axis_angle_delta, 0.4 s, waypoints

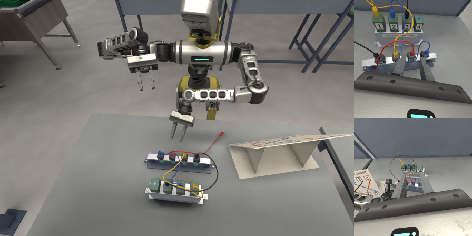R 435 -216 428, 84 25 -48, 30 -96 1, 34. L 515 -106 183, 75 -25 -61, -32 -95 -2, 35. Base. Camera 885 -36 842, -59 -10 -80, -10 99 -5

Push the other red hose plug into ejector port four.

right position: 0.0 0.1 0.0; rotation: -0.81 -0.59 -0.06 0.1
left position: -2.2 5.4 12.9; rotation: 0.70 -0.71 0.02 0.1
base: 0.0 0.0 0.0
